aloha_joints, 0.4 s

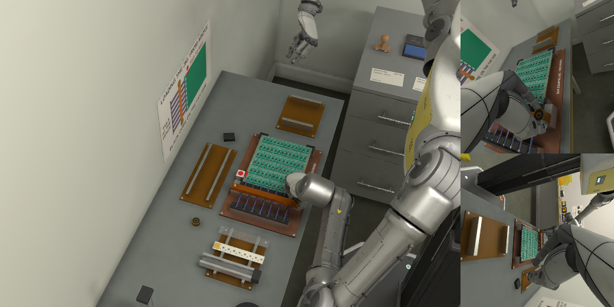R joints 31 86 -45 96 142 -68 -147, 513 -426 211, 48 43 -76, -67 74 0, 3, tips 16 37 135, 17 65 136, 7 47 80, -11 43 71. L joints 26 44 -78 132 13 -59 35, 376 43 68, 0 1 -100, -52 86 0, 10, tips 15 -32 134, 17 -68 135, 7 -47 79, -11 -43 70. Torso joints 821. Base. Camera 318 1043 1465, 17 -62 -77, -96 -28 1
[0.461, 0.773, -1.357, 2.299, 0.228, -1.032, 0.615, 0.09, 0.015, -0.032, 0.134, 0.017, -0.068, 0.135, 0.007, -0.047, 0.079, -0.011, -0.043, 0.070, 0.543, 1.509, -0.781, 1.684, 2.481, -1.190, -2.569, 0.03, 0.016, 0.037, 0.135, 0.017, 0.065, 0.136, 0.007, 0.047, 0.080, -0.011, 0.043, 0.071, 0.821, 0.000, 0.000, 0.000]

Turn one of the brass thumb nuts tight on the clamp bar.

[0.747, 0.853, -1.529, 2.257, 0.639, -0.758, 0.198, 0.00, 0.020, -0.070, 0.117, 0.024, -0.032, 0.117, 0.007, -0.047, 0.073, -0.011, -0.043, 0.065, 0.545, 1.506, -0.781, 1.679, 2.479, -1.193, -2.568, 0.03, 0.016, 0.037, 0.135, 0.017, 0.065, 0.136, 0.006, 0.047, 0.079, -0.011, 0.043, 0.070, 0.821, 0.000, 0.000, 0.000]
